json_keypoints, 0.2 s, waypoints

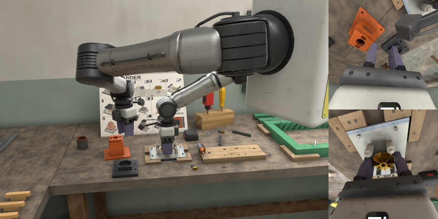R 534 74 33, 1 1 -100, 88 -48 0, 55. L 606 217 119, 0 0 -100, -99 -17 0, 32. Base. Camera -354 673 564, 79 -53 -32, -56 -83 -2
{"right": {"points": [532.8, 73.0, 153.1, 501.0, 92.0, 33.0, 566.5, 56.2, 33.3]}, "left": {"points": [605.9, 217.3, 239.4, 580.3, 212.6, 119.4, 631.6, 221.4, 119.4]}, "base": [0.0, 0.0, 0.000]}

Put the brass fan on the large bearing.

{"right": {"points": [532.7, 73.0, 152.2, 495.9, 94.7, 32.0, 571.6, 53.4, 32.3]}, "left": {"points": [605.6, 217.3, 239.2, 580.0, 212.6, 119.2, 631.3, 221.4, 119.2]}}
